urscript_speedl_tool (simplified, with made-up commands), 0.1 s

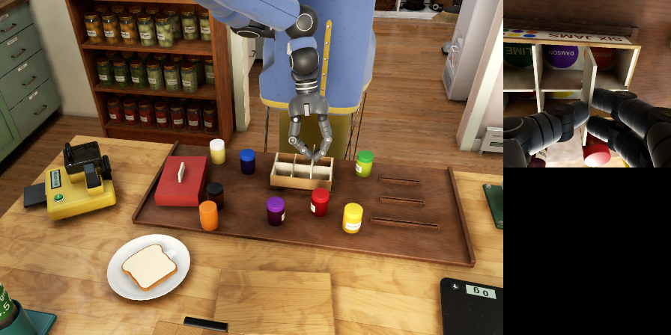R 151 743 994, 10 94 -33, 98 -16 -15, 0, tips 0 -9 174, 15 10 177, -15 10 177. Base. Camera 1714, -2 62 78, 100 3 0

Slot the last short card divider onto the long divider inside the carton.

speedl(in_tool([0.017, -0.009, 0.055, 0.00, 0.00, 0.00]), a=5)
rq_move(255)
set_thumb([0.000, 0.000, 0.000])
set_index([0.000, 0.000, 0.000])
set_middle([0.000, 0.000, 0.000])
set_base([0.000, 0.000, 0.00])
